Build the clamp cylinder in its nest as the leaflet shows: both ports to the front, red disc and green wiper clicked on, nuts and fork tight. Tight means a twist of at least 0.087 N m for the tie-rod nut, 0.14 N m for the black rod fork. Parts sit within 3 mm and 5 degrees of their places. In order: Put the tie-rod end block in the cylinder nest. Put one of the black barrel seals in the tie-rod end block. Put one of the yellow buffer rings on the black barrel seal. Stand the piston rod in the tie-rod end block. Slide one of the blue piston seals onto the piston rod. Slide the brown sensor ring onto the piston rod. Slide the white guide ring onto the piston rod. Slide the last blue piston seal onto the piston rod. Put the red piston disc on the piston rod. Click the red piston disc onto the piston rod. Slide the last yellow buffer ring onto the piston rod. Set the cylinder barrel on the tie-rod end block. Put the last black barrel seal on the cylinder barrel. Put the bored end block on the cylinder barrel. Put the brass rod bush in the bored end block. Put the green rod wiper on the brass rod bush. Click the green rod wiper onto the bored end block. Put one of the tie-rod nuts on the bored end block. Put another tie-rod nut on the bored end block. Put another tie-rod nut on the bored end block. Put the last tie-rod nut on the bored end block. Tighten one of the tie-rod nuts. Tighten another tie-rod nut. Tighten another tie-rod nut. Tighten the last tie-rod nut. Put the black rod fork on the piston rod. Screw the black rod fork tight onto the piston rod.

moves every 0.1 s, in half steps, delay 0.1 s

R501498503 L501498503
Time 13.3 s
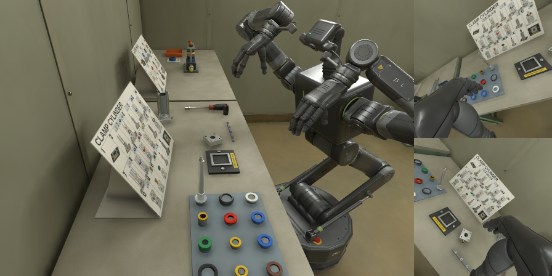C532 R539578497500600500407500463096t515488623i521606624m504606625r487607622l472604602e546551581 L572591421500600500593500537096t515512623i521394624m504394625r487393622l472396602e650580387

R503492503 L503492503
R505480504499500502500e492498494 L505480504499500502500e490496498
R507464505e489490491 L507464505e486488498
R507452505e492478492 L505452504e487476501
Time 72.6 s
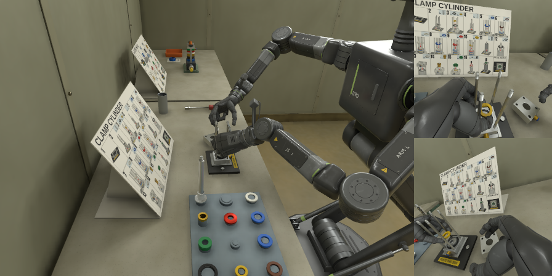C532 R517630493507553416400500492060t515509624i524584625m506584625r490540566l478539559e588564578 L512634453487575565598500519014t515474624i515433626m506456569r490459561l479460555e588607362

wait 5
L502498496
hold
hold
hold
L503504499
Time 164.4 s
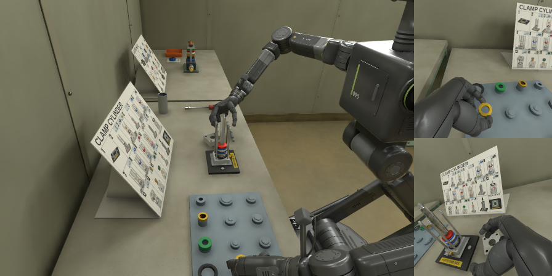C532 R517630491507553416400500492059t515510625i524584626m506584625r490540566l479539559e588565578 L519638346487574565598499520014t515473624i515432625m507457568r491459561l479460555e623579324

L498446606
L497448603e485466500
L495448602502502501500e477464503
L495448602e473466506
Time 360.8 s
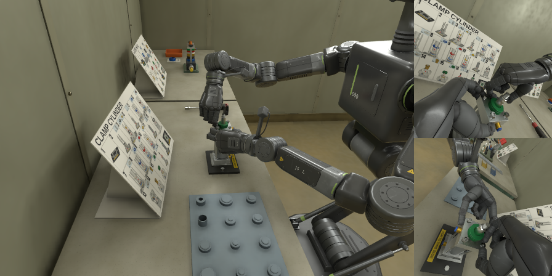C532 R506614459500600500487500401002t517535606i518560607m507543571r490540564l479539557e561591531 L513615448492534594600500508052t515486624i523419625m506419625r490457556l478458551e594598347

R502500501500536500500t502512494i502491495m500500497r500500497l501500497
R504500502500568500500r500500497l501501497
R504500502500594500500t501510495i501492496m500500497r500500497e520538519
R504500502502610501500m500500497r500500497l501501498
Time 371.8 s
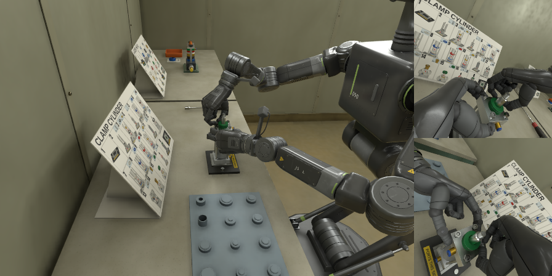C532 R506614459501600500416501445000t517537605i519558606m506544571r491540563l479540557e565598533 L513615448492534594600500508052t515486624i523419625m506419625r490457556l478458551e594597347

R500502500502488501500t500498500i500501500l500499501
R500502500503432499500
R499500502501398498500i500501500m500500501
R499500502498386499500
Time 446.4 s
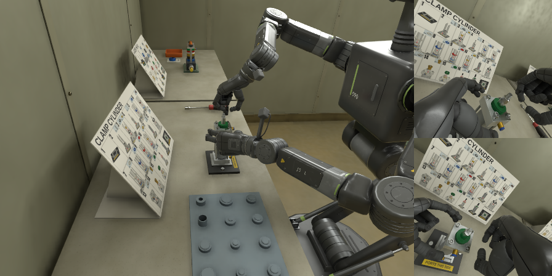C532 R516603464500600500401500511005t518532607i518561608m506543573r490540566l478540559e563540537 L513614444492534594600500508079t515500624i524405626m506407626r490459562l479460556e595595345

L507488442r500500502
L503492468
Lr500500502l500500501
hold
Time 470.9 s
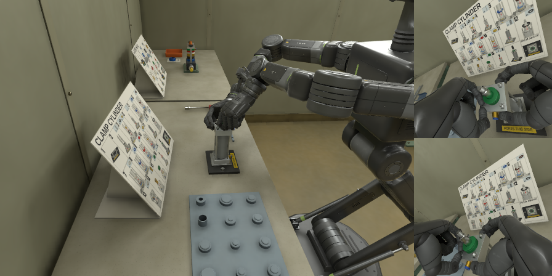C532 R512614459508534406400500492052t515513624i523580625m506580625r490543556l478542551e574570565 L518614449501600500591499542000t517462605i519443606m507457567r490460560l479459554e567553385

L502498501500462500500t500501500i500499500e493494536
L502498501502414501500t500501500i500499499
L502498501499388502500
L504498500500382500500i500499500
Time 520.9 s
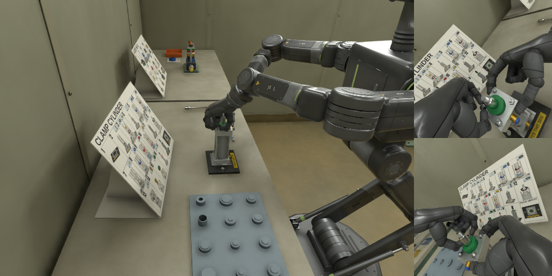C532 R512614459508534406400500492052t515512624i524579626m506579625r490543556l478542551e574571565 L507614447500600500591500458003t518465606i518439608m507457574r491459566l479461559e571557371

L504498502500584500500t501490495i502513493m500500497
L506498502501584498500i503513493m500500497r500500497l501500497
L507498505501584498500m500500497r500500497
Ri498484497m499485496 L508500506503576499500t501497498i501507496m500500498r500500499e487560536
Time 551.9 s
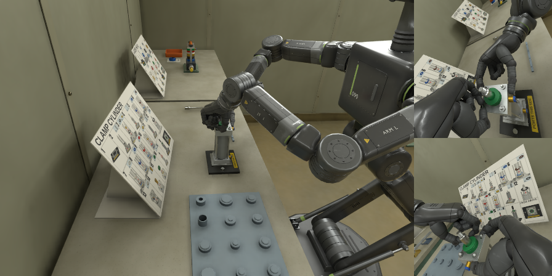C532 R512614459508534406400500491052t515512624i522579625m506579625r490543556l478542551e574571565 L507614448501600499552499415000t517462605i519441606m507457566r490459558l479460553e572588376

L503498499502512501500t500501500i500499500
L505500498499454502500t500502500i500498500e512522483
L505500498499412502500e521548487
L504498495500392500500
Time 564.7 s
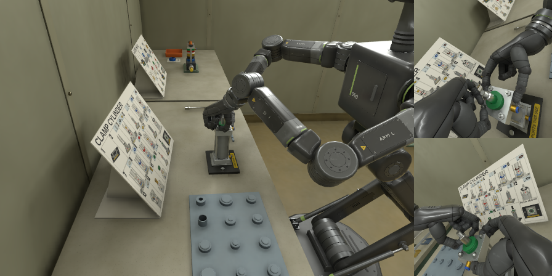C532 R512614459508534406400500492052t515513624i524579626m506579625r490543556l478542551e574571565 L507614447500600500586500450002t518465606i519440607m506456569r490460561l479460556e574595378

L503496499499444502500
Lt500501500m500500502r500500502l500500502
L503498497
Lt500501500m500500502
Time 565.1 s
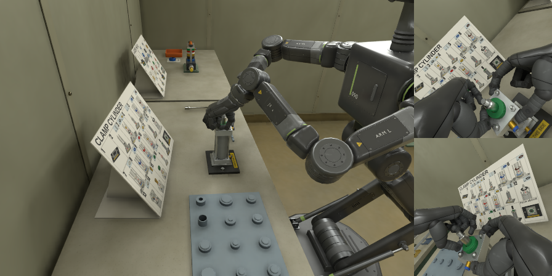C532 R512614459508534406400500492052t515513624i524579626m506579625r490543556l478542551e574571565 L507614448499600501598501480002t518465606i519440607m506456570r491460562l478461556e573595381

Lt500502500m500500502r500500502l501500501
Lt500497501i500503501m500500503r500500503l501500502
L503500499500498500500t500498500i499501500
L503500499500508500500t499500501i499500501m500500502
L501500498500536500500t500501500i500501500
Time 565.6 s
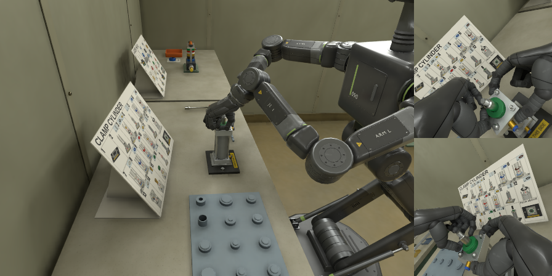C532 R512614459508534406400500492052t515513624i524579626m506579625r490543556l478542551e574571565 L507614448499600500598501480000t518464606i518441607m506457574r491460566l479461559e573595381

L501500498501566498500t500496498i501505498m500500499r499499498l500500499
L501500498499592497500t501491495i502509496m500500497r500500497l500500497
L501500498500606500500t501489494i502510495e496476485
L502500501502610501500m500500497r500500497
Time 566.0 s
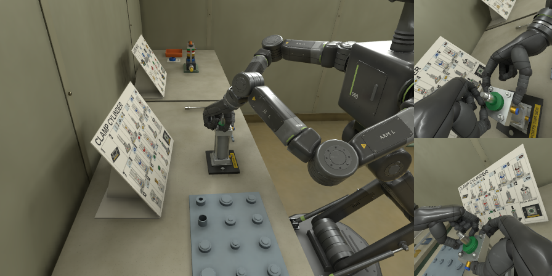C532 R512614459508534406400500492052t515513624i524579626m506579625r490543556l478542551e574571565 L507614448501600499577499436000t518464606i519442607m506457572r490460564l479460557e573594378

Rt504537491 L503500499502604501500t501492496i501508496l500500499e482464521
L503500499502568501500t501498499i500502499m500500501r499500500l500500501
L503500499500524500500t501501500i500499500r500500502
L503500497500464500500t501502500i500498500
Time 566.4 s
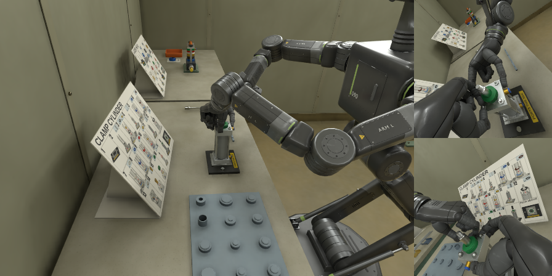C532 R512614459508534406400500492052t515512624i524579626m506579625r490543556l478542551e574571565 L507614448500600500529500404000t517464606i519443607m506457571r490460562l479460557e571588380

L504500495500420500500
L505500493500398500500e515524474
L504498495500392500500
L503498497502398501500i499499500
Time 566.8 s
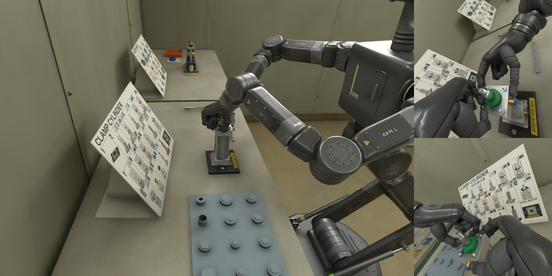C532 R512614459508534406400500492052t515513624i524579626m506579625r490543556l478542551e574571565 L507614448501600500573499432002t518465606i519441606m506457572r490460564l479460558e573590376

L503498499501410503500i499498501m500500502r500500502l500500502
L504498500499438502500t500499500i499500501
L503498499500468500500t500495498i500503499m499500500r500499500l501500500
L503498499500508500500i500504499m500500497r500500497l500500498
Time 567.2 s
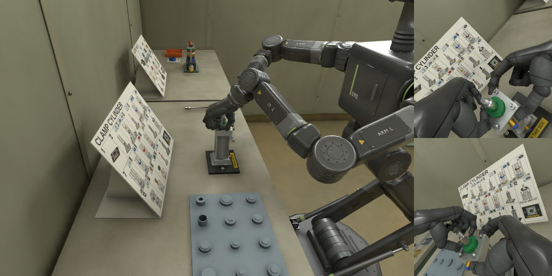C532 R512614459508534406400500492052t515513624i524579626m506579625r490543556l478542551e574571565 L507614448500600500598500479002t518465606i518440607m506457573r490460566l478461559e572592379

L501498498500544500500t500495498i501504498
L502498496498574499500t500497499i500502499m500500497r500500497l500500498
L501498498500594500500t500496499i500503499m500500497r500499498l500499498e501482477
L500498500500604500500t500495498r500499498l501499498
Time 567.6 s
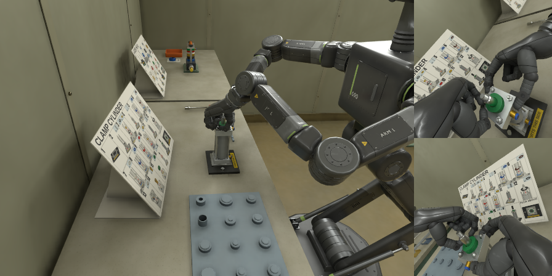C532 R512614459508534406400500492052t515513624i524579626m506579625r490543556l478542551e574571565 L507614448501600499585499447000t518463605i518441606m506457570r490460562l478460557e573592377

L500500500502608501500i501504499m500499498r500499498l500499498
L502498501502598501500t500496498i500503499m500500499l500500499
L502498501502560501500t500499500i500501500m500500501r500500501l500500501
L503498499502512501500t500501500i500499500
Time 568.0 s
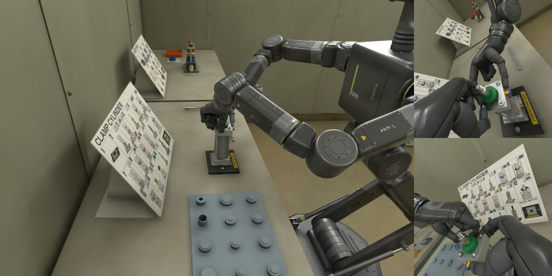C532 R512614459508534406400500492052t515512624i524579626m506579625r490543556l478542551e574571565 L507614448500600500532500405000t518463606i518442607m506456567r490459560l478459555e571588378

L503500497500454500500t500502500i500498500e511522485
L504500495500412500500e520550489
L504500495500390500500t500501500
L503498497500386500500
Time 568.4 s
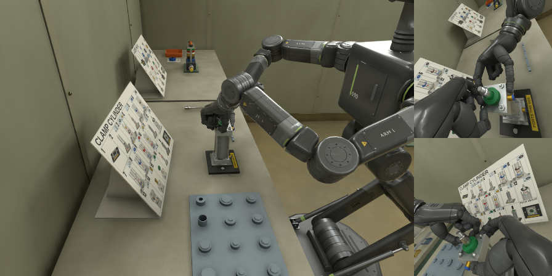C532 R512614459508534406400500492052t515513624i524579626m506579625r490543556l478542551e574571565 L507614448500600500564500423001t518465605i519441606m506456569r490459562l479460556e573592378

L503498497499400502500
L504498500501420503500t500498501i499498502m500500506r500501504l500501504
L503498499499452502500t500496499i500502500m500500505l500501503e494496519
L503498499500484500500t501492497i501506498m500500501r499500500l500501500
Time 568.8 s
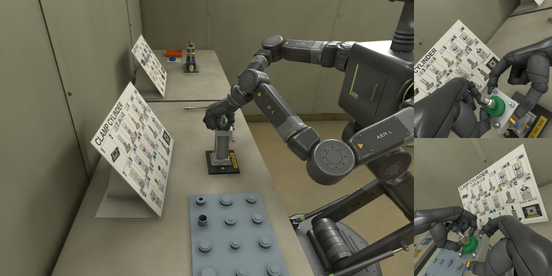C532 R512614459508534406400500491052t515513624i524579626m506579625r490543556l478542551e574571565 L507614448500600501597501476001t518464606i518439607m506457572r491460564l478460558e573596380

L501498498498524499500t501493496i501507497m500500497r500500497l501500497
L501498498500556500500t501495497i501504498
L500498500500586500500t501493497i501505498m500500497r500500497l501499498
L500498500500602500500m500500497l500500498
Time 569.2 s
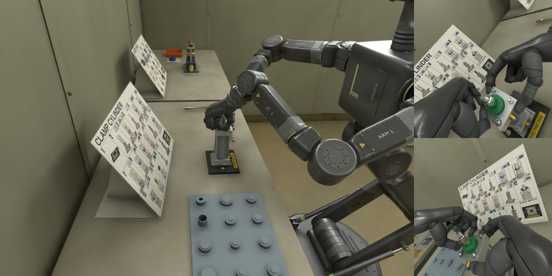C532 R512614459508534406400500492052t515512624i524579626m506579625r490543556l478542551e574571565 L507614448500600500590500456000t518463605i519442606m506457570r491460562l479460556e573594379

L500498500500610500500t501492496i501506497m500500497r500499497l500500498e489472500
L502500501500608500500i501506497m500500497l500500498
L502498501502582501500t500496498i500503499m500500499r500500499l500499500e482466523
L504498502502540501500t500501500i500499500m500500502r500501502l500500501
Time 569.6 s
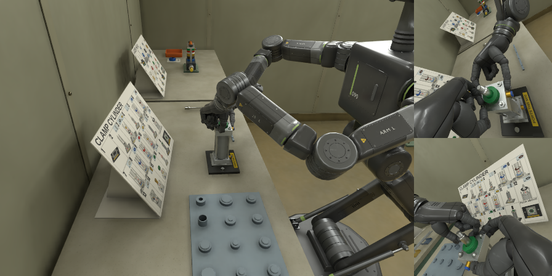C532 R512614459508534406400500492052t515512624i524579626m506579625r490543556l478542551e574571565 L507614448500600499537499407000t518463606i519442606m506457566r491459559l479460554e572590379

L505500498500482500500t500501500
L503500497500432500500t500502500i500498500e515524474
L502500494499402502500
L504498495499394502500
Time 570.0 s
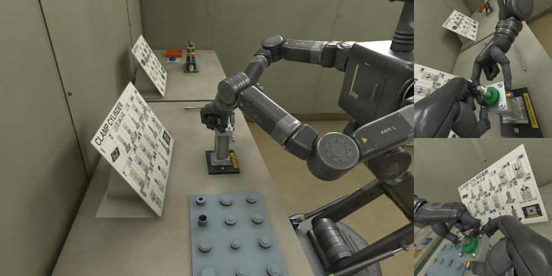C532 R512614459508534406400500492052t515513624i524579626m506579625r490543556l478542551e574571565 L507614448501600500555500417000t518464606i519441606m506457569r491460561l478460555e572589377

L505498498502396501500
L503498497502406501500
L503498499499428502500t500498501i500502502m500500505r499500505l500501505
L503498499499460502500i500503502
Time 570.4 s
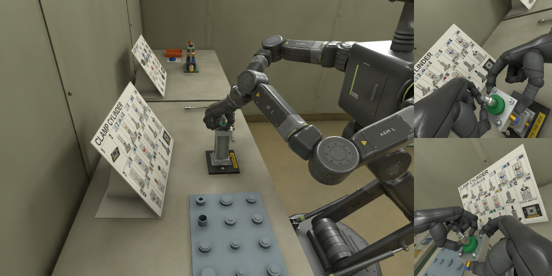C532 R512614459508534406400500492052t515513624i524579626m506579625r490543556l478542551e574571565 L507614447500600501595500470002t518465606i519440606m506457569r491460561l478460555e573592377

L503498499500496500500t500499500i500499501
L502500496498534499500t500497498i500501498m500499500r500499500l501500500
L502500496498566499500m500500498r500499498l501499498
L501500498500590500500t500496498i500503499m500500497r500500497
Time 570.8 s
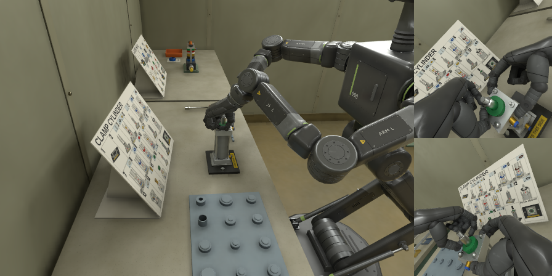C532 R512614459508534406400500492052t515513624i524579626m506579625r490543556l478542551e574571565 L507614448500600500594500466000t518463606i519441607m506456573r490460565l479461559e572592378

L500498500500604500500r500500497l500500498e499480487
L500498500500608500500m500500498l500500498
L500500500502604501500t500497499i500502500l500500499
L502500501503572499500t500499500i500501500m500500501r500500501
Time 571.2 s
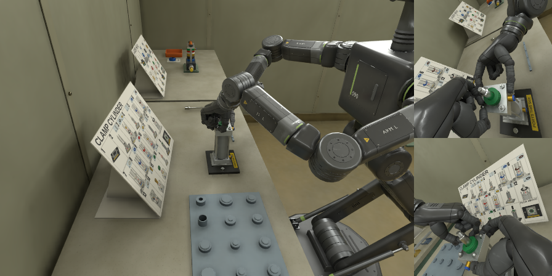C532 R512614459508534406400500492052t515513624i524579626m506579625r490543556l478542551e574571565 L507614448500600499549499413000t518463606i518441607m507456570r490460562l479461556e572588376

L503500499502528501500t500501500i500499500m500500501l500500501
L503500497500470500500
L503500497500422500500e519548486
L504500495500392500500i500499500e520558498
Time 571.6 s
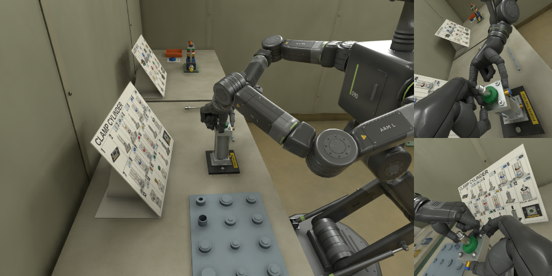C532 R512614459508534406400500491052t515512624i524579626m506579625r490543556l478542551e574571565 L507614448500600500543500410001t518464606i519441606m507457571r490460563l478460557e571587378

L504498495500384500500
L503498497499394502500t500501500
L503498499501410503500t500500501i499497502m500500503r500500503l501501502e493500521
L503498499501438503500t500498500i499500501r500500502
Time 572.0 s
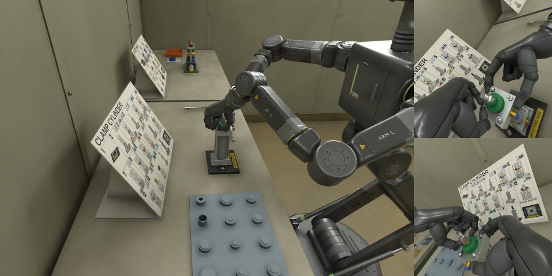C532 R512614459508534406400500492052t515513624i524579626m506579625r490543556l478542551e574571565 L507614448500600500592500462001t517464605i519440606m507456571r490460563l478460557e574595379

Lt501497499i500502500m500500501r500499500l501500500
L501498498500510500500m500500498r500499498
L501498498500546500500r500500497l500499498
L501498498500578500500t500497499m500500498r500500498
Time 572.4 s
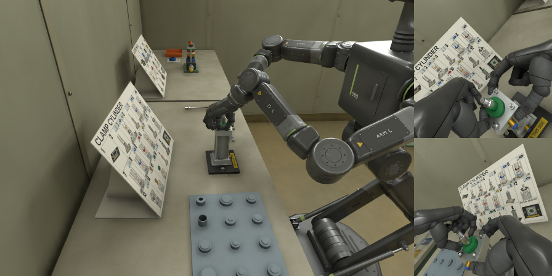C532 R512614459508534406400500492052t515513624i524579626m506579625r490543556l478542551e574571565 L507614448500600500596500472000t518464605i518441606m507457572r490459564l479461558e573595381

L501498498500600500500m500500498l500500499e501482477
L500498500500608500500l500500499
L500500500500610500500
L502498501502590501500t500499500
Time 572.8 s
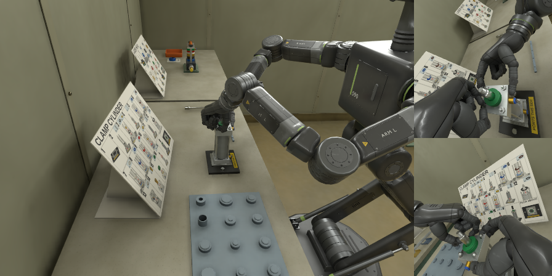C532 R512614459508534406400500492052t515513624i524579626m506579625r490543556l478542551e574571565 L507614448500600499557499418000t518463605i518441606m507457570r490459562l479460556e573592377

L502498501502552501500t500501500i500500501m500500501
L503500499502498501500i500499500l500500501
L503500497500442500500t500501500
L504500495500406500500
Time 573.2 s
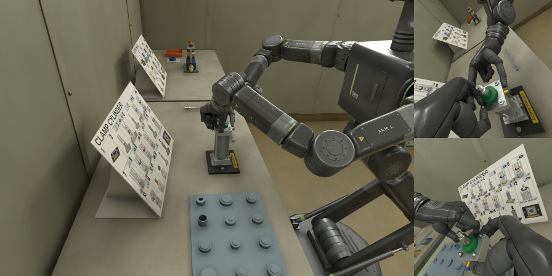C532 R512614459508534406400500491052t515513624i524579626m506579625r490543556l478542551e574571565 L507614448500600500537500407000t518464605i519441606m507457570r490459562l478460557e571589381

L504498495500392500500
L503498497502392501500
L503498499502404501500i500499501
L504498500500424500500
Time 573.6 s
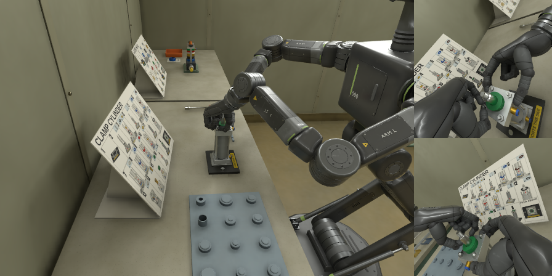C532 R512614459508534406400500491052t515513624i524579626m506579625r490543556l478542551e574571565 L507614447500600500589500455001t518464605i518440606m507457571r490459562l478460557e573593376

L504498500500456500500
hold
L502498496
hold
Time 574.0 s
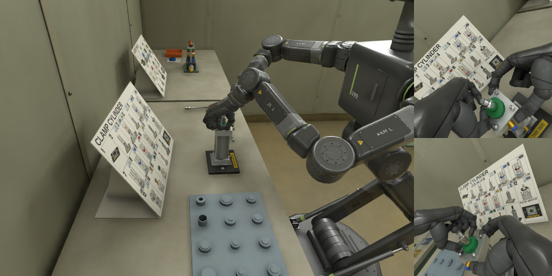C532 R512614459508534406400500491052t515513624i524579626m506579625r490543556l478542551e574571565 L507614448500600501598500480001t518465606i519440607m507457571r490459562l478460557e573593380

hold
Li500501500
L503498499500498500500t499501501i499502501m499500504r500500504l501501503
Lt500498500i500501500l501501502
L503498499500504500500t500496499i500502499m500500501r500500501l501500500
L503500499500530500500t500495498i500502499m500500498r500500498
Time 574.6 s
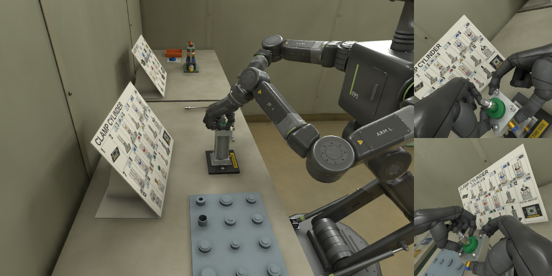C532 R512614459508534406400500491052t515513624i524579626m506579625r490543556l478542551e574571565 L507614448500600500598500480001t518465606i518441607m506457574r490460566l479461559e573593380

L501498498500560500500m500500497r500500497l500500498
L500498496500586500500m500500497l500499498
L501500498500604500500i500503499r500499498
L500500500500612500500m500499498r500499498l500499498e490476502
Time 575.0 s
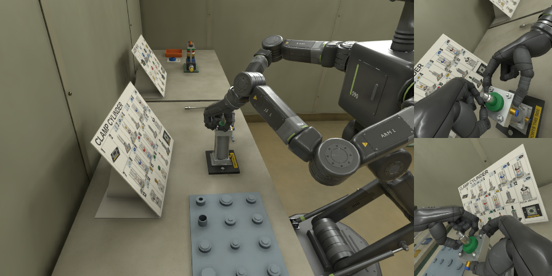C532 R512614459508534406400500492052t515513624i524579626m506579625r490543556l478542551e574571565 L507614448500600500580499440000t518463605i518441607m506457570r490460563l479460557e573593377

L501500503502608501500
L502500501502576501500t500499500i500501500m500500499r500501500l500501500
Lt500501500i500499500m500501501r500501501l500500501
L503500499500476500500t500501500i500498500l500500501
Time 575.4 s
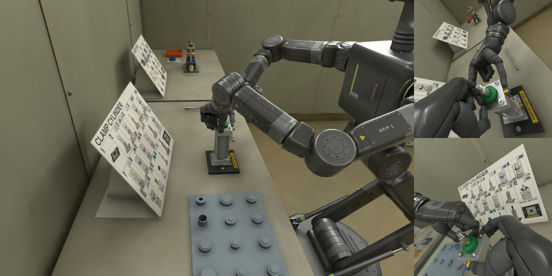C532 R512614459508534406400500492052t515513624i524579626m506579625r490543556l478542551e574571565 L507614448500600500530500405000t518463605i518441607m506456569r490459562l478460556e571588380

L503500497500426500500t500501500r500500501e515526476
L504500495500398500500
L506498496502392501500
L503498497502398501500
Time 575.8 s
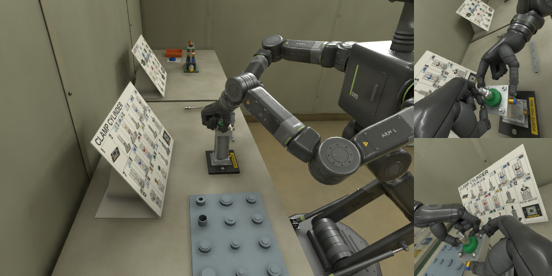C532 R512614459508534406400500492052t515513624i524579626m506579625r490543556l478542551e574571565 L507614447500600500572500431000t518464605i519440606m506457570r490460563l478460556e573591376

L504498500500410500500i499499501
L503498499500436500500m500499504r500500503l501501503
L503498499499466502500t500497499i500502500m500499503r500500502l501501502
L503498499500504500500t500496499i500503499m500499500r499500500l501500500
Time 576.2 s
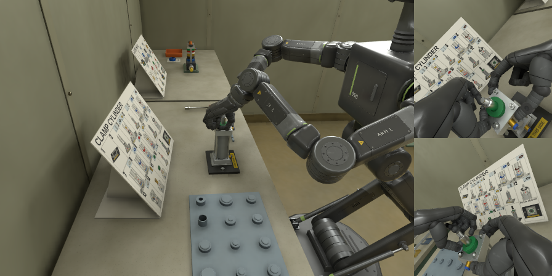C532 R512614459508534406400500491052t516513624i524579626m506579625r490543556l478542551e574571565 L507614448500600501598500479001t518464605i518440607m506457572r490460564l479461558e572593379

L503498499498540499500t500497499i500502499m500500498r500500498
L499498497498570499500
L499498497500592500500t500497499i500502500m500500498r500499498l500500498e504484476
L499498497500606500500t500496499m500500498r500499498
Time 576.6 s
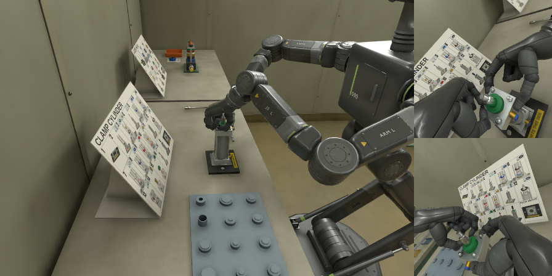C532 R512614459508534406400500492052t515513624i524579626m506579625r490543556l478542551e574571565 L507614448500600499586499450000t518464605i518441606m506456571r490460563l479460557e573593377

L500498500502610501500t500495498i500503499m500500498r500499498
L501500503503600499500t500497499i500502499r500500499
L503500503503564499500t501500500i500501499m500500501r500500501
L504500502502520501500t500502500i500499500l500500501
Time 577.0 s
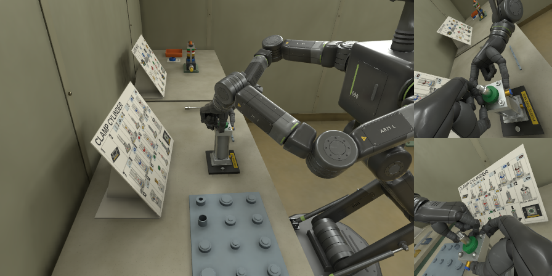C532 R512614459508534406400500492052t515513624i524579626m506579625r490543556l478542551e574571565 L507614448500600500534499406000t518462605i518441607m506456569r490459561l479460555e571588379

L505500498500462500500
L504500495500418500500
L504498495500398500500
L503498497502392501500e506518496
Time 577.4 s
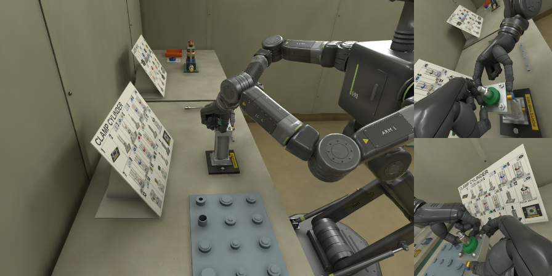C532 R512614459508534406400500492052t515513624i524579626m506579625r490543556l478542551e574571565 L507614448500600500561500421001t518464605i519441606m506456570r490459562l478460556e572589377

L503498499502400501500
L504498500502414501500t499500501i499499501m500500505r500501504l500501503
L504498500500442500500
Lt500496499i500503499m500500502r500501502l501500502
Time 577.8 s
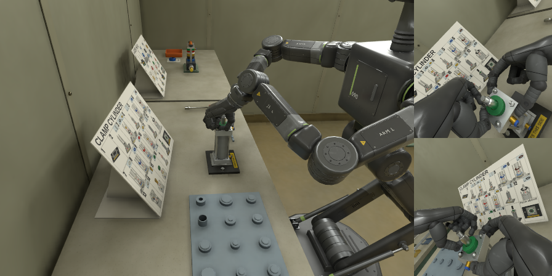C532 R512614459508534406400500492052t515513624i524579626m506579625r490543556l478542551e574571565 L507614448500600501597500474001t518464605i518440607m507457572r490459564l478461558e573592378

L501498498498512499500m500500498r500500498l501499498
L501498498498546499500m500500497r500500497
L501498498500576500500m500500497r500500497
L501498498500596500500m500500497r500499498l500500498e501484477
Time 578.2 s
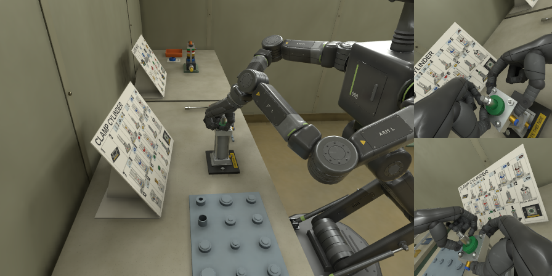C532 R512614459508534406400500492052t515513624i524579626m506579625r490543556l478542551e574571565 L507614448500600500592500461000t518463605i518441606m507457571r490460563l479460557e573592378

L501498498500606500500t500496498i500503499r500499498
L500500500500610500500t500495498i501504499m500500498
Rt502537490i498480496 L501500503502596501500t500497499i500502499
L502500501502556501500t500500501i500501500m500500501r500500501l500500501
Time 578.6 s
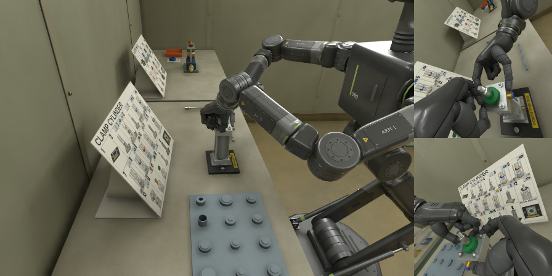C532 R512614459508534406400500492052t515513624i524579626m506579625r490543556l478542551e574571565 L507614448500600499543499410000t518462605i518441607m507456569r490459561l479460555e572588377

L503500499502506501500t500501501i500499500
L504500500501452498500t500502500i500498500e513522486
L505500498501412498500e520548489
L504500495500392500500
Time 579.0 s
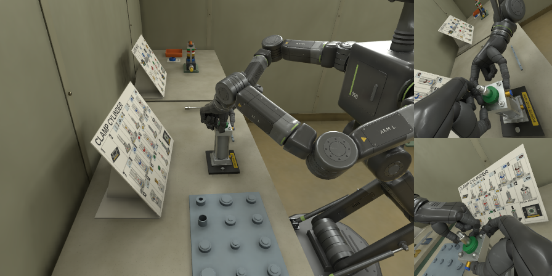C532 R512614459508534406400500492052t515513624i523579625m506579625r490543556l478542551e574571565 L507614448500600500549499413000t518464605i519441606m507457570r490459562l479460556e571589378

L504498495499388502500e509530510
L503498497501400503500
L504498500501418503500t499498501i499498502m500500505r500501504l500501503e493500525
L503498499500450500500t500496499i500502500m500500504r500501503
